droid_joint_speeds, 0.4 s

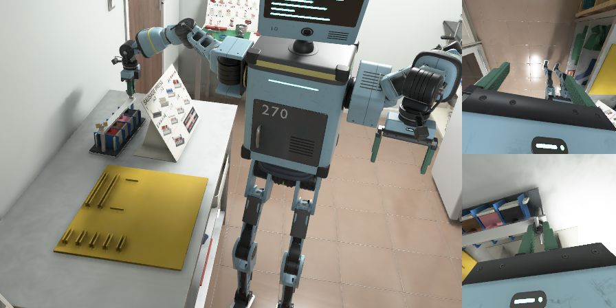R joints 87 134 -119 58 -63 64 0, -210 -794 155, -2 -1 -100, -99 -10 2, 17. L joints -27 144 38 74 134 -93 18, 478 355 506, 0 0 -100, 0 -100 0, 110. Torso joints 517. Base. Camera 1564 244 1130, -81 -24 -54, -33 94 7

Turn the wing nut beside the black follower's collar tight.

[-0.02, 0.01, 0.02, 0.01, 0.01, 0.01, 0.00, 0.71, 0.00, 0.00, 0.00, 0.00, 0.00, 0.00, 0.00, 0.00, 0.000, 0.000, 0.000, 0.000]
